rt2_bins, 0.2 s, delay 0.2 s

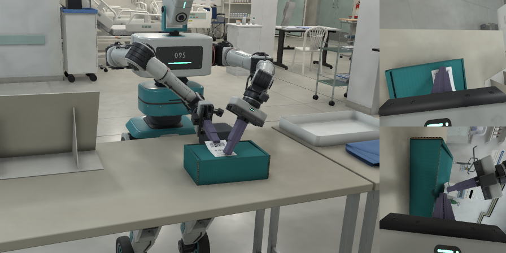R 563 -14 99, 95 -8 -31, 31 -3 95, 0. L 665 -15 101, 17 -51 -84, -7 -86 51, 0. Base. Camera 1914 -647 607, -89 35 -29, 36 93 3

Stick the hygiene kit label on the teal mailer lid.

0 128 128 128 128 128 128 255 124 128 136 128 128 128 255 128 128 128
